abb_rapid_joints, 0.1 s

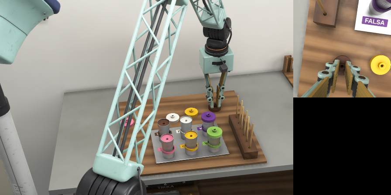R joints 12 40 102 0 38 -34, 787 -165 49, 0 0 -100, -37 93 0, 16. Torso joints 49. Base. Camera -603 -329 1047, 78 26 -57, 27 -96 -7
MoveAbsJ [12.3,39.6,102.1,0.0,38.3,-34.2], vmax, fine, tool0;
g_MoveTo 16.0;
Set_torso [48.8];
Set_base [0.0,0.0,0.0];

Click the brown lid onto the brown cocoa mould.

MoveAbsJ [11.8,37.4,103.3,0.0,39.4,-33.8], vmax, fine, tool0;
g_MoveTo 12.2;
Set_base [0.0,-0.2,0.0];
